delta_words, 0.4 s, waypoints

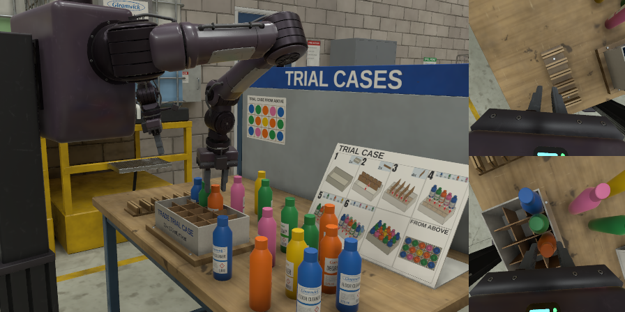R -54 323 1177, -7 98 19, 94 0 33, 38. L -270 273 1505, 20 98 3, 14 0 -99, 18. Base. Camera 1290, 0 19 98, 100 -1 0

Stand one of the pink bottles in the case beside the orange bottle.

R right 14 up 44 away 25 L right 0 B500500500
